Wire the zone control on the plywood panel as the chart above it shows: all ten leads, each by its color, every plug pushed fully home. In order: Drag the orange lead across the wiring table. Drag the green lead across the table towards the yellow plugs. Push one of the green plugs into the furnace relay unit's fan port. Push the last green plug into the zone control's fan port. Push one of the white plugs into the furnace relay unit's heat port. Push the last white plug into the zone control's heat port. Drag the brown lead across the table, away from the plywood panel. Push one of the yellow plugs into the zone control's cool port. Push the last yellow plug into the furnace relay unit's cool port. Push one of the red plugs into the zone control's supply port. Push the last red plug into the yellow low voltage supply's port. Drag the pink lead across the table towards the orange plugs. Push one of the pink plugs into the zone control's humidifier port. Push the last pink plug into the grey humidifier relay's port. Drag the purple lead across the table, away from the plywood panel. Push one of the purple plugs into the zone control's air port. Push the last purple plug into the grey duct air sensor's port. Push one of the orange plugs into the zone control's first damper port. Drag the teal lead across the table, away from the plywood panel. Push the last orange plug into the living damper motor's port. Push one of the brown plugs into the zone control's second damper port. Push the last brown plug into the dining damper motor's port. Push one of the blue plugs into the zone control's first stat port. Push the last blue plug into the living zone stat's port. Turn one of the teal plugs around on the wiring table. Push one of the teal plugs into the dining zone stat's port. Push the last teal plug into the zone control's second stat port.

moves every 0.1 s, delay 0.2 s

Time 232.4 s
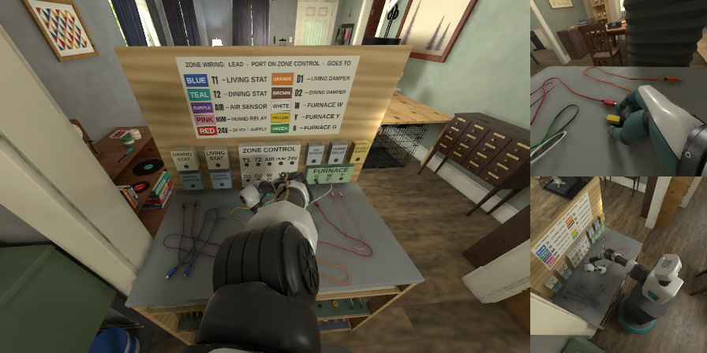C540 R523675363571570503505500400017t516524625i515570626m506544574r490540566l479539560e522593342 E417539

Rt498500499i499499499
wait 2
Ri500499500
Rt500506499i501494499m500500499r500500499l500500499
Rt500512498i501488498m500500497r500500497l501500497
R499499499t501517496i502485496
Rt500511498i501490498m500500497r500500497l501501497
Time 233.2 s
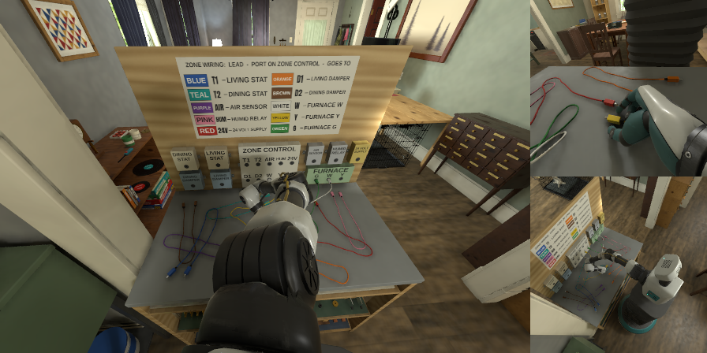C540 R523675363571570503505500400017t516524624i516568625m506544574r490540566l479539559e522593342 E417539

Rt499502500i500499500m500500497r500500497l501501497
Rt498492502i498507502m500500497r500500497
Rm500500497r500501498l500501499
Rt499499501i500500501m501500500r499501500l499500501
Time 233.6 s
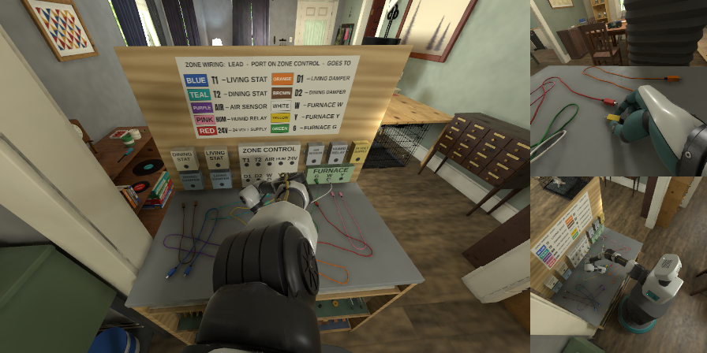C540 R523675363571571503505500400002t517535622i516559624m506544570r490540562l479540555e522594342 E417539

Rt500507499i501494499m501500500
Rt500512497i502489497m500500498r500501498l500501499
Rt500512496i502489496l501501498
R499494499t499505499i500496499m500500497r500501497l501501498
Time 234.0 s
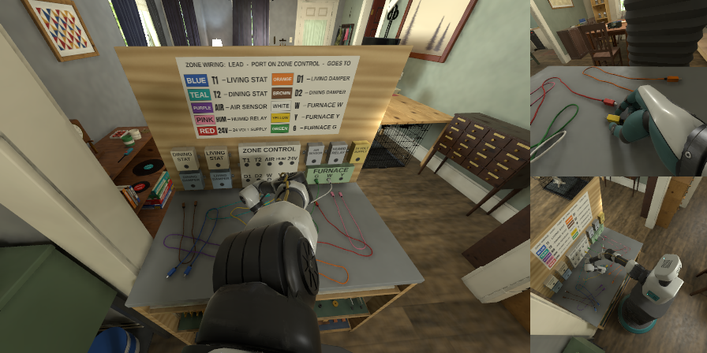C540 R523675363571571503505500400005t517532624i516561625m507544568r490541561l478540555e522593342 E417539

R497486499i500496499m500500497r500501498l500501498
R492476500r500501498
R484468499t500505499i500494499m500501498l500500498
R474463498500498500500l500500499
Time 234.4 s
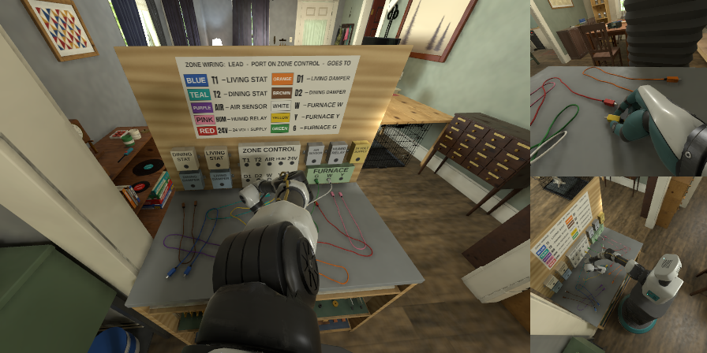C540 R523674363571571503505500400002t516535623i516559624m507544565r490542558l479541553e522592342 E417539

R463461498500497501500t500507498i501492498r499501499
R457465498500493504500t501510497i502490496
R459475499500488507500t501512496i502488495
R465485500500483509500t501510497i501491497
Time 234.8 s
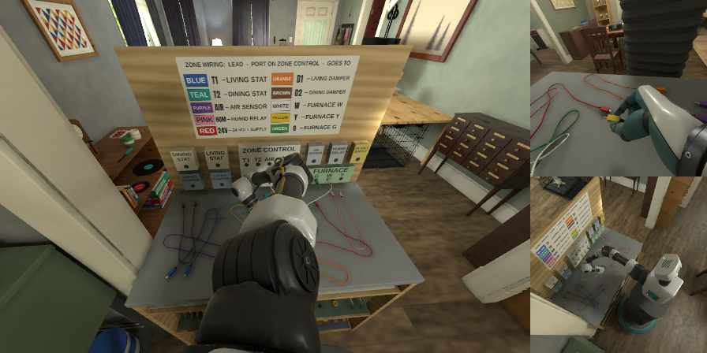C540 R513662363570571505508500400002t516535623i516559625m507545563r490543556l478542551e519580347 E417539

R468490503500481510500t501508498i501494498
R471492507500481510500t501510497i501491497
R472492510500482510500t501507498i501493498
R475493512500482510500t501505498i501494498
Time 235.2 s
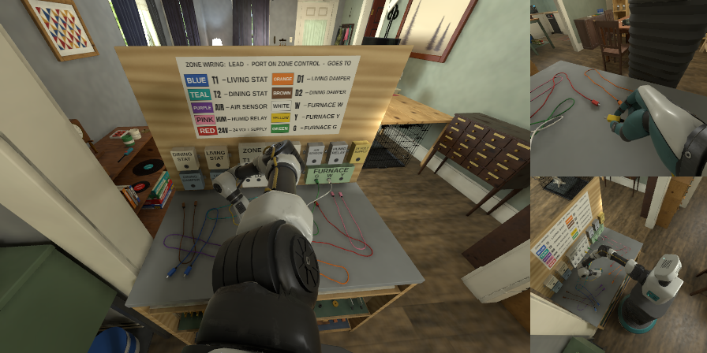C540 R499655364560578518527502404001t516535623i516559625m507545563r489543556l478542551e514573350 E417539

R476494513500481510500
R476495514500481510500t501506498i501493498
R476495515500481510500
R476495516500481510500
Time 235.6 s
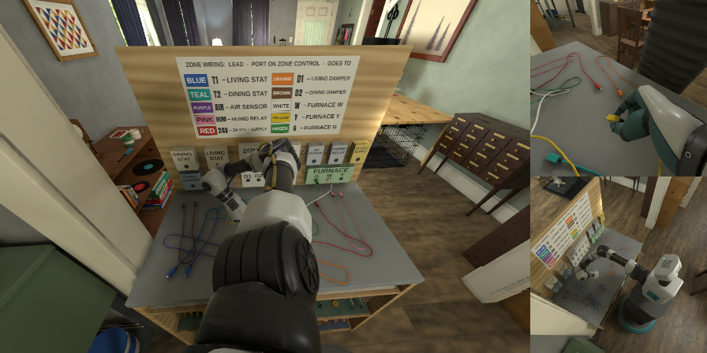C540 R488654369543585531549507413002t516535623i516559625m507545563r489543556l478542551e511571351 E417539

R476495516501480510500
R476496516500481509500
R476495516500480509500
R475495516500481509500
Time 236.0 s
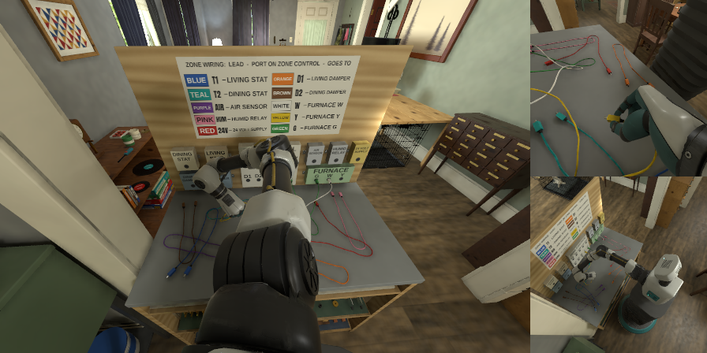C540 R478653376523589539567514428002t516535623i516559625m507545563r489543556l478542551e510569351 E417539

R474494516501480509500
R474494515500481509500
R474494515500481509500
R474493515501481509500
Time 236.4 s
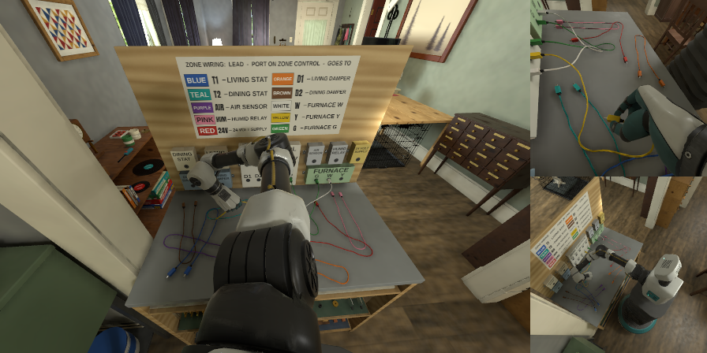C540 R468652383502591542582523447002t516535623i516559625m507545563r489543556l478542551e508569352 E417539

R473494514501480509500
R473493514501480509500
R472492514501480509500
R472491513501480508500
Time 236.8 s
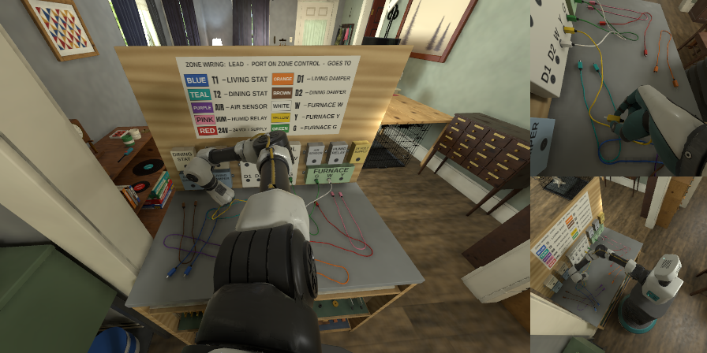C540 R457650389481590540589533469002t516535623i516559625m507545563r489543556l478542551e507567352 E417539

R473492512501480508500
R475492511501482508500t501509498i501492497
R479492509502485507500t501508498
R484493505501489505500t501507498i501494498
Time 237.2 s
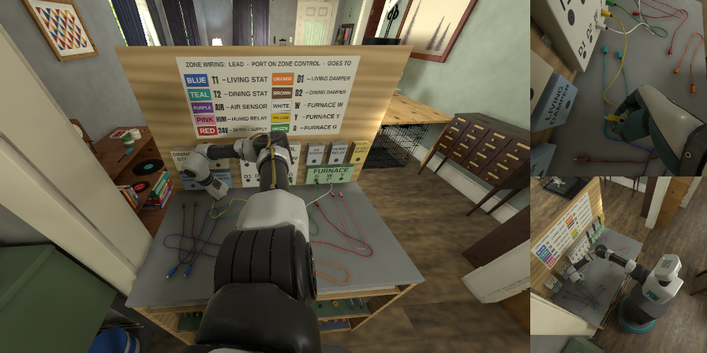C540 R446648394462586533590543493002t516535623i516559625m507545563r489543556l478542551e507567352 E417539

R492496502501494503500
hold
Ri501493498
hold
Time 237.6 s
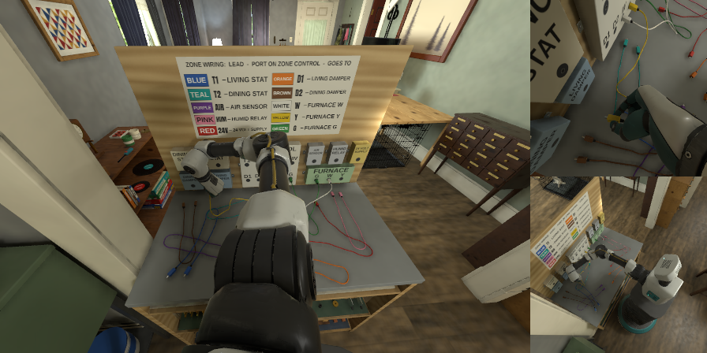C540 R439646397451583527587549507002t516535624i516559625m507545563r489543556l478542551e507567352 E417539

hold
hold
R502498498
hold
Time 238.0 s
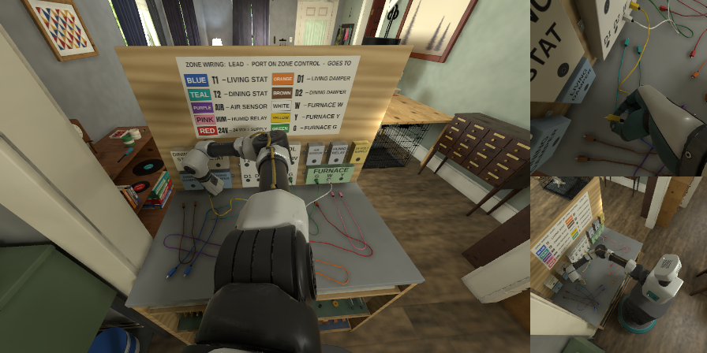C540 R439646397451582527587549508002t516535623i516559625m507545563r489543556l478542551e507566352 E417539

hold
hold
R501499498
hold
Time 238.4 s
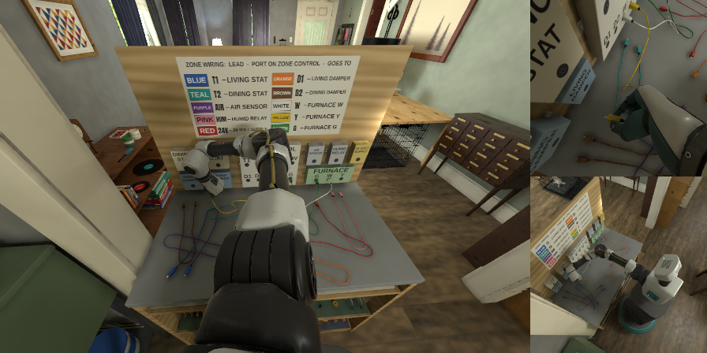C540 R439646397451582528587549508002t516535623i516559625m507545563r489543556l478542551e507565352 E417539

hold
B499499497
B496498489
B492496477
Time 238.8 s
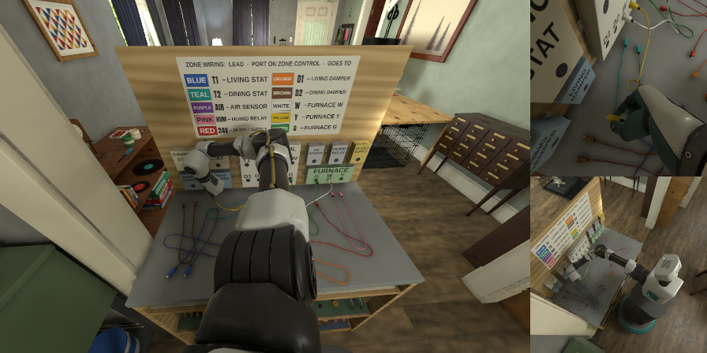C540 R439646397451582528587549508002t516535623i516559625m507545563r489543556l478542551e507565352 E417539

B487493463
R504497499 B483491452
B479489441
B476488433
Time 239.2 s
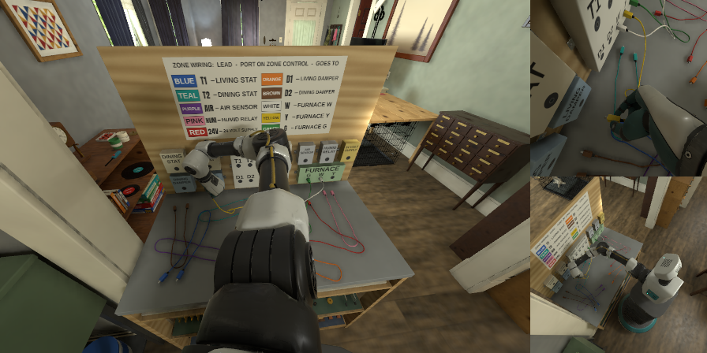C540 R440646397451583528587549508002t516535623i516559625m507545563r489543556l478542551e508565353 E417539

B473487425
B472486421
B472486419
B471486418
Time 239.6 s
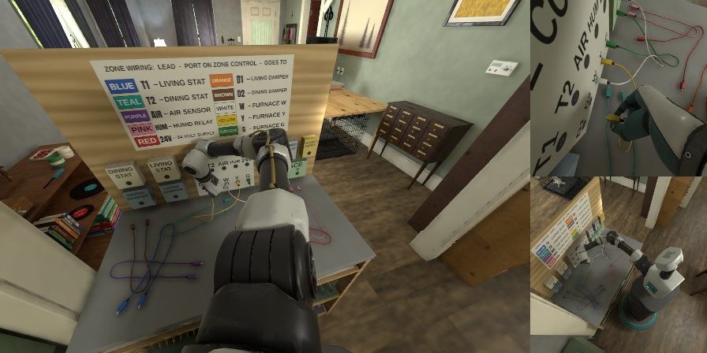C540 R440646397451583527587549508002t516535623i516559625m507545563r489543556l478542551e507565352 E417539

B472487421
B473487425
B476488433
B480490442
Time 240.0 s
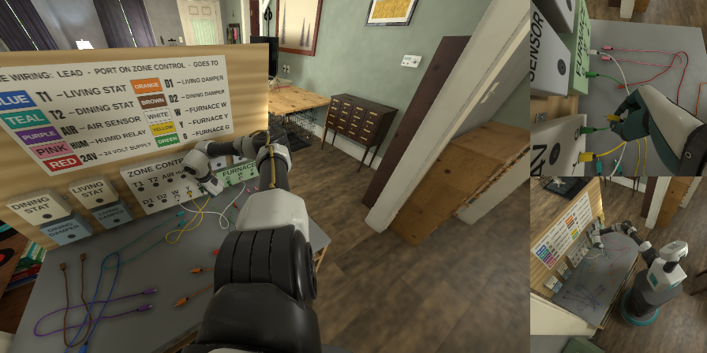C540 R439646397451583527587549508002t516535623i516559625m507545563r489543556l478542551e507565352 E417539

B484492452
B488493464
Ri501492497 B492495477
Ri501493498 B496498489
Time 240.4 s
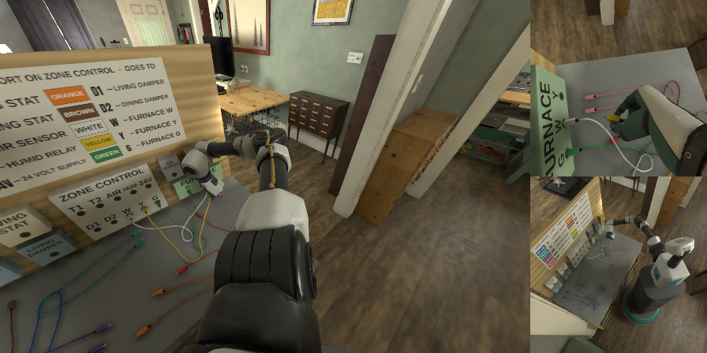C540 R439646397450582527586550508002t516535623i516559625m507545563r489543556l478542551e505565352 E417539

hold
hold
hold
hold
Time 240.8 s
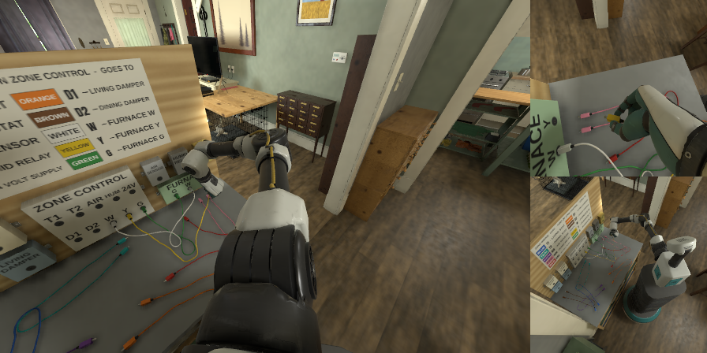C540 R439646397450582527587550508002t516535623i516559625m507545563r489543556l478542551e506565352 E417539

hold
hold
hold
hold
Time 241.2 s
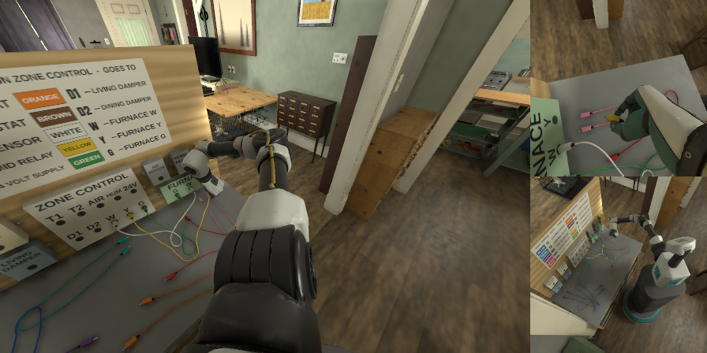C540 R439646397451583527587549508002t516535623i516559625m507545563r489543556l478542551e507565352 E417539

hold
R496495505500497502500
R490492512501494504500
R487492521501490507500
R487494526502487508500t500507498i501491497
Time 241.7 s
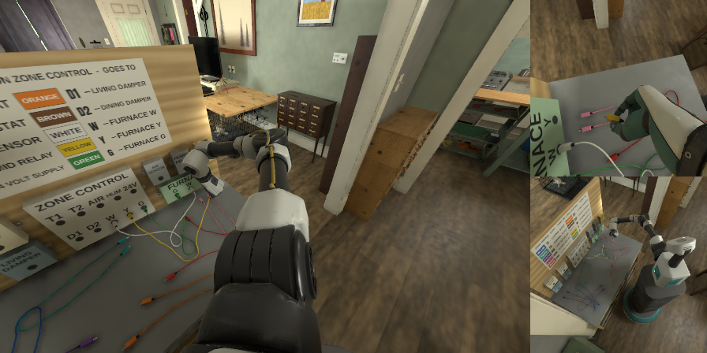C540 R439646398450582527586550508002t516535623i516559625m507545563r489543556l478542551e507565352 E417539

R489496528503484510500t501509497i502489496
R490498526504484511500t501511497i502488496
R493504523505485511500t501513496i502486495
R496512520506487512500t501515495i503485494
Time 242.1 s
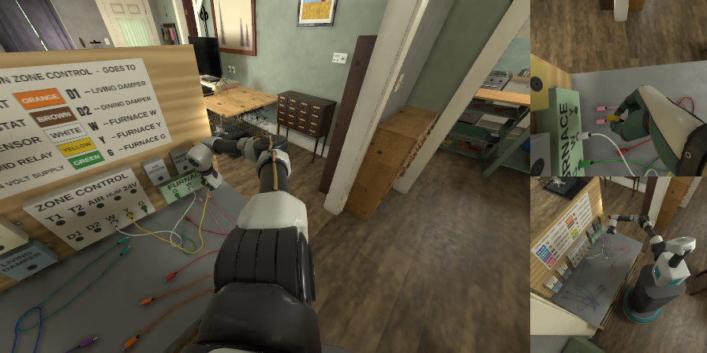C540 R433644407438576519578558523001t516535623i516559625m507545563r489543556l478542551e507569352 E417539

R499520517508491514500t501517494i503483493
R503524515510495516500
R505525515511498515500
R505522515511500513500i503483493
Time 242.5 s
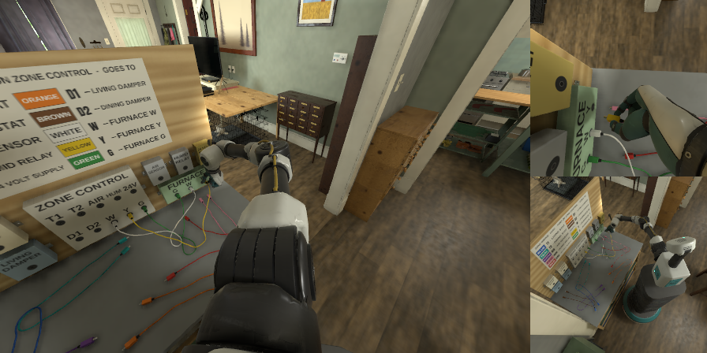C540 R430648415424564512563567539001t516536624i516558625m507545563r489543556l478542551e508574351 E417539

R500518510507501508500
R495514503
R491510498t501514495i502486495
R492508496t501508497i502491497
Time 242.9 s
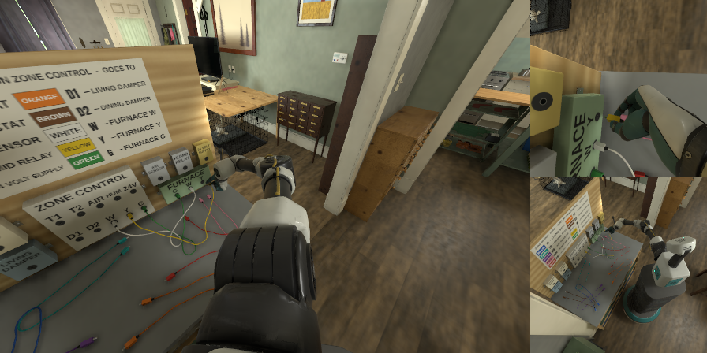C540 R431656421415549518551571549001t516536624i516558625m507545563r489543556l478542551e511585347 E417539

R494503496t500506498i501493498
hold
hold
hold
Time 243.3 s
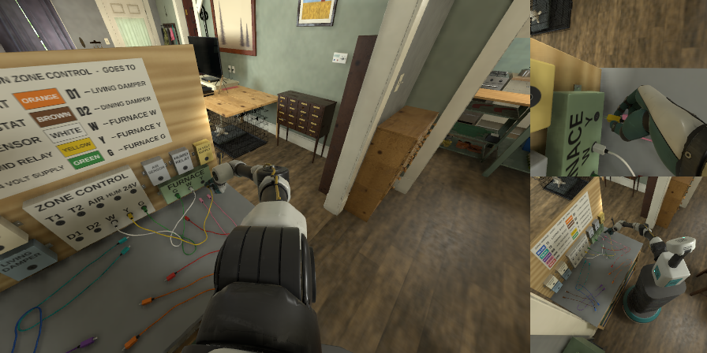C540 R429660421415549518551571549002t516535624i516559625m507545563r489543556l478542551e508591346 E417539

hold
R498498500499500499500t501508498i501491497
R496497502498499498500t501509498
R494497502498498498500
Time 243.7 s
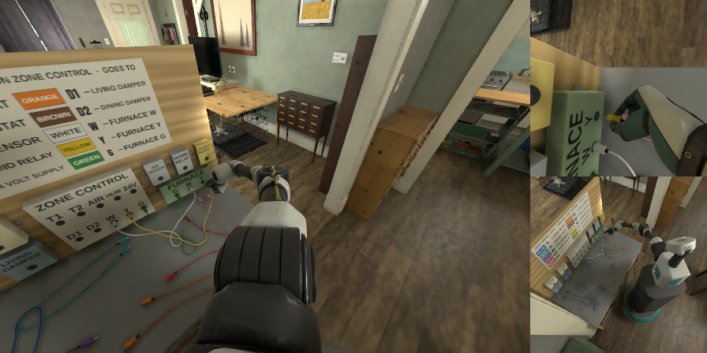C540 R428660421415549519551571549002t516535624i516559625m507545563r489543556l478542551e507591346 E417539

R495497502498498498500i502490497
R495497503
R495497503499500499500
R495498502
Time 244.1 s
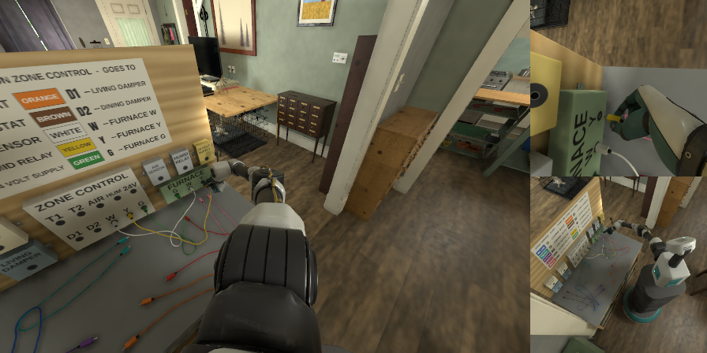C540 R427660423416551515552571548001t516535624i516559625m507545563r489543556l478542551e504592345 E417539

R496497502
R496497502500501499500
R496496502499503498500
R495496502498503498500t502512496i501488496
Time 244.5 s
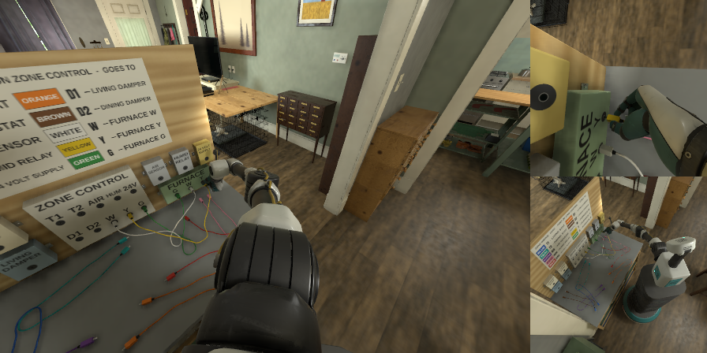C540 R425660424416552515552571547001t516535624i516558625m507545563r489543556l478542551e499594344 E417539

R494496502498503498500t503514495i502486495
R494497501498503498500t504516494i503484493
R494497501t505517493i504481492
Rt506519493i504479491
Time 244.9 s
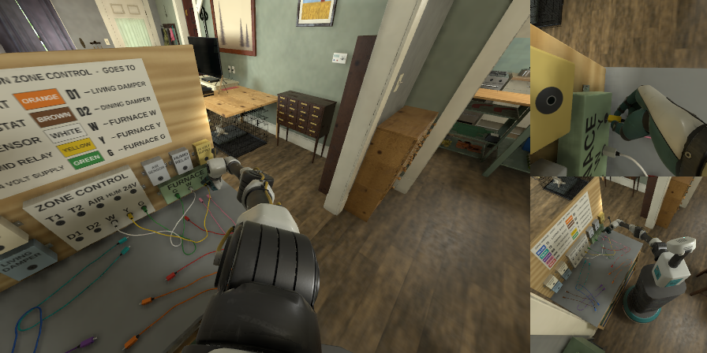C540 R423660426418555516556570544000t514537623i516559625m507545563r489543556l478542551e494593344 E417539

R495497501500501500500t506520492i503477490
hold
R495496500t508519492i498477489
Rt511520492i503479491
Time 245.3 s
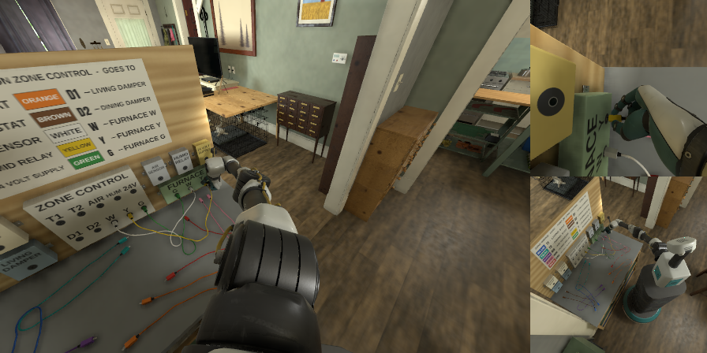C540 R423660427419556517558570542000t512538623i519558625m507545563r489543556l478542551e491593344 E417539

hold
hold
R496497498
R496496498500501500500t512521492
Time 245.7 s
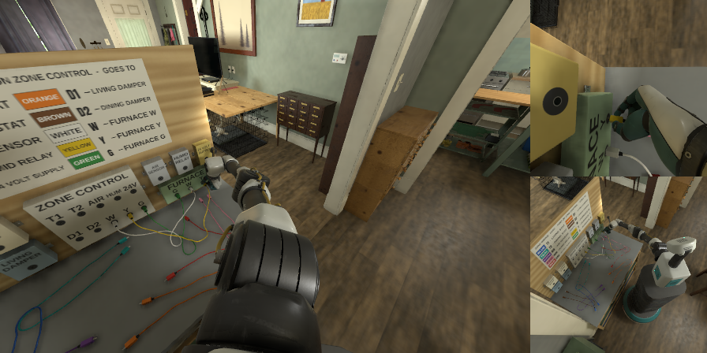C540 R423660427419556517558570541000t512537623i516558625m507545563r489543556l478542551e491593344 E417539

R496495498500501499500
R496496499499501499500
R495496500
R493497501500501500500
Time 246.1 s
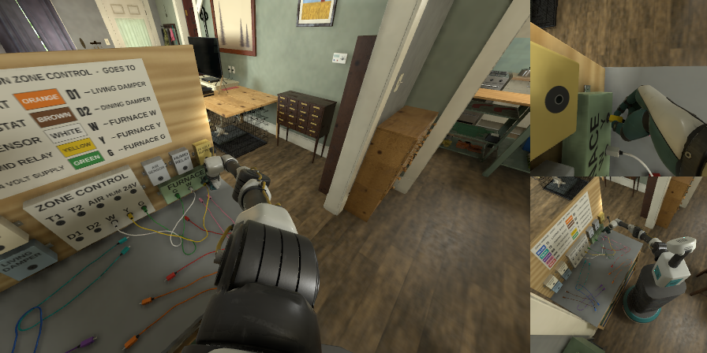C540 R423659426420557518559570541000t514536623i516558625m507545563r489543556l478542551e491593344 E417539

R492497502500501500500
R491497503500502500500
hold
Rt504521492
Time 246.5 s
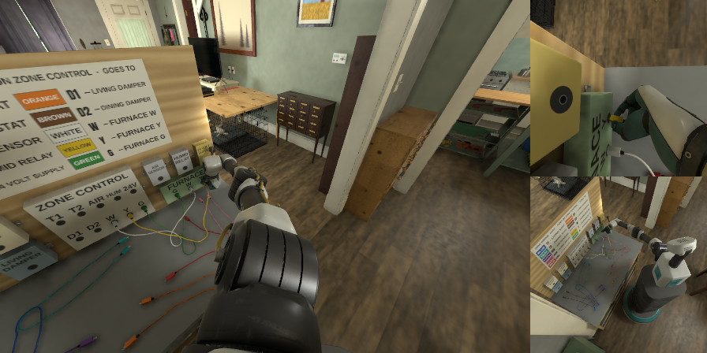C540 R422659427421558518560570539000t514537623i516558625m507545563r489543556l478542551e488592345 E417539

hold
hold
hold
hold
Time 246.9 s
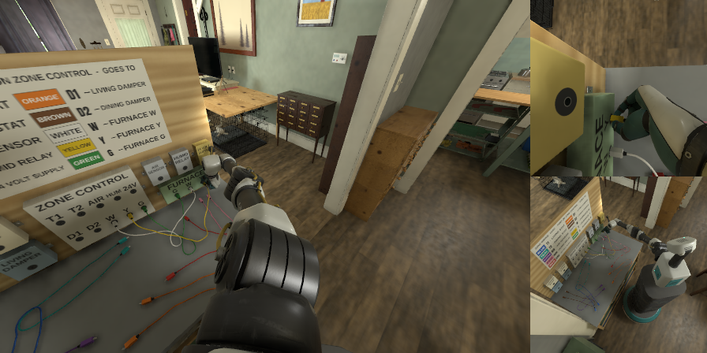C540 R421659428421558519561570538000t512538623i516559625m507545563r489543556l478542551e486592344 E417539

R496497498500500500500t503510497i502488496
R498497497t500499500i500499500
R500498497t500498500i500502500
R502498498t500496500i500503500
R509495501501501501500t501489501i500508500m500500502r500499502l500499501
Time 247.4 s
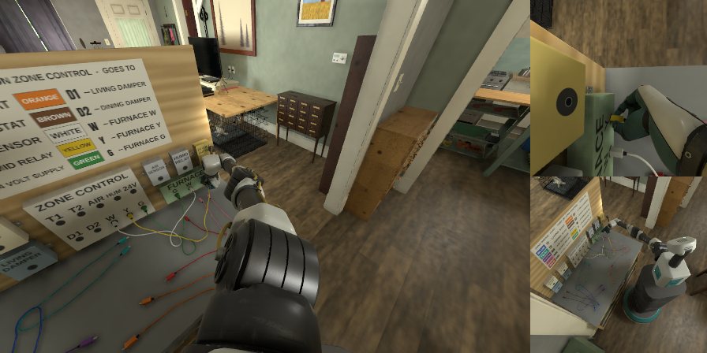C540 R422659428421559518561570538000t512537623i516560625m507545563r489543556l478542551e486591344 E417539

R518490505502502501500t502489501i499509500m500500504r500498506l500500503
R525486507503502501500t502492501i499505500m500500505r500499504l500499503
R528484506503502501500t502497501m500500506r501497504l501498506
R525484500m499500506r501498504
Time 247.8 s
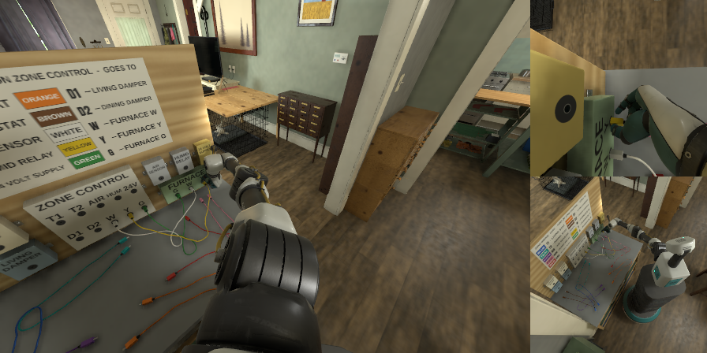C540 R425658428421558520561570538014t513528624i515568625m507545565r490542558l478541552e491591344 E417539

R518484493501500501500t501500500m499500502r500499505l500500503
R510486485498499501500m500500502l500500502
R503487477496498501500m500500502
R494490465492497501500
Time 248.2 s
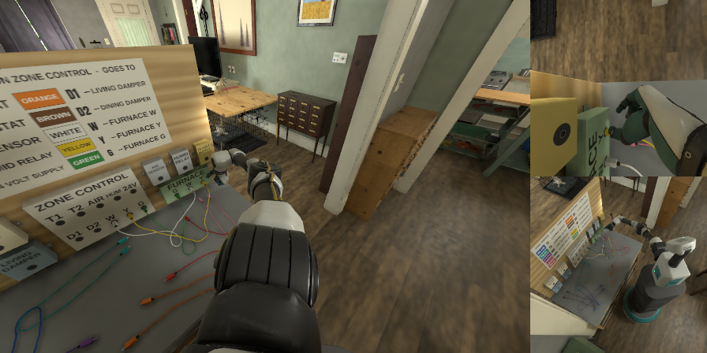C540 R433653430421556523561569539018t514525625i515570625m506545571r490540564l478539558e503587347 E417539

R487491454488496501500
R482493447485496501500m500499501l501500500
R480493444484496501500
R481496443484496500500m500499501
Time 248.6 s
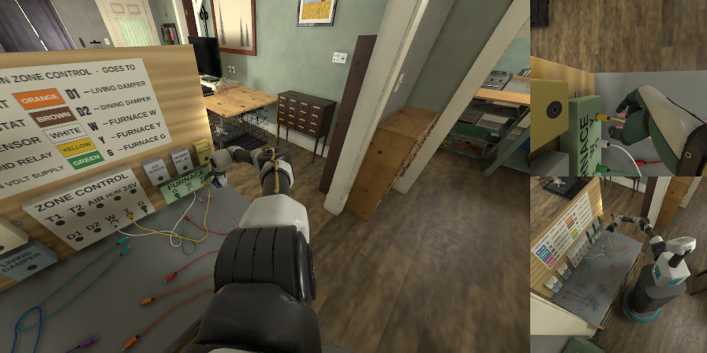C540 R432650418419557515558574534017t515525624i515570625m506544573r490540566l478539559e510576350 E417539

R484500442484496500500
R488504442484496500500
R492507441484497500500e499493501
R496510442484497500500e502501500
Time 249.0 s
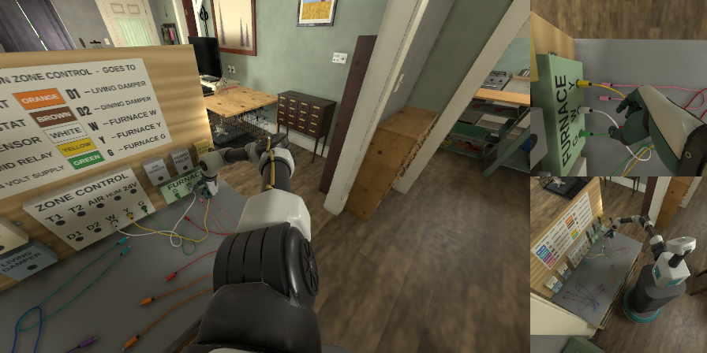C540 R425650397419558500557580521017t515525624i515570625m506543574r490540566l479539559e509568352 E417539

R500512442485498500500
R503513441484498500500e508510498
R504512441484499500500e506505499
R503508442484499501500e504503499
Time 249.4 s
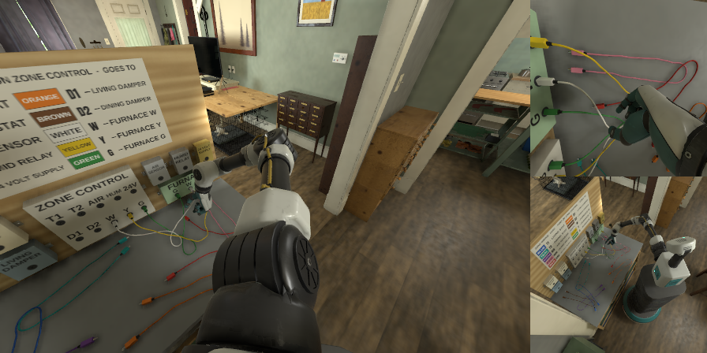C540 R422654375419557486556582506017t515525624i515570625m506543574r490540566l479539559e509566352 E417539

R501503443483501502500e508509498
R494493447482503504500e508509498
R488485453482505506500e510512497
R484480465483507506500e508513497
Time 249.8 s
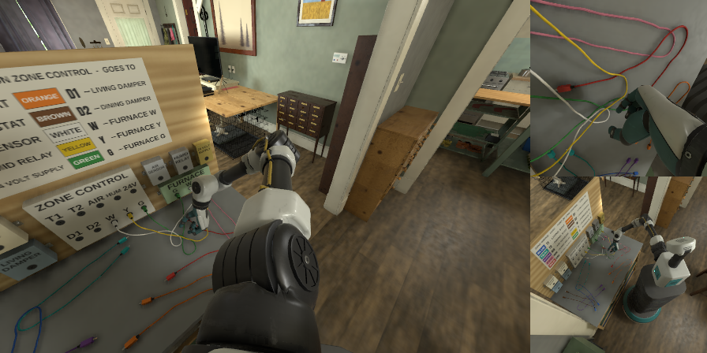C540 R422658353418551474555582489017t515525624i515570625m506543574r490540566l479539559e511568352 E417539

R486482476483509504500
R502500486485510497500
R518519491486508491500
R522528490486506488500
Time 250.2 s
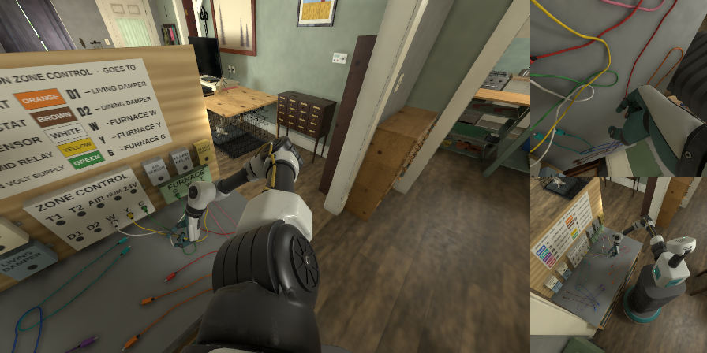C540 R417652338413539471548581465017t515525624i515570625m506543574r490540566l479539559e514572351 E417539

R515524487486504487500
R505516487486503486500
R499510489487503485500
R496503490488503484500
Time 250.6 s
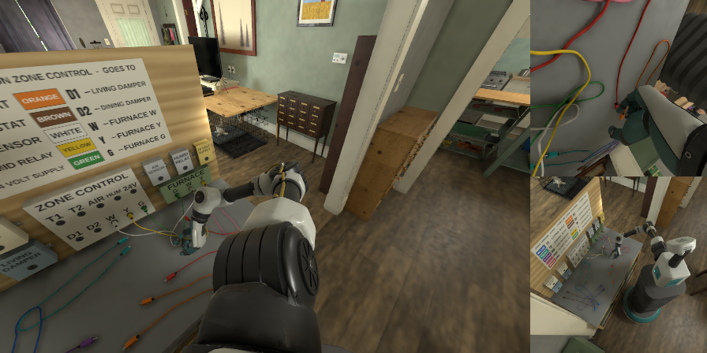C540 R423661335416545471553566446017t515525624i515570625m506543574r490540566l479539559e519589345 E417539

R496499489489503483500
R496497488489503482500
R496497488489503482500
R496498488489503482500
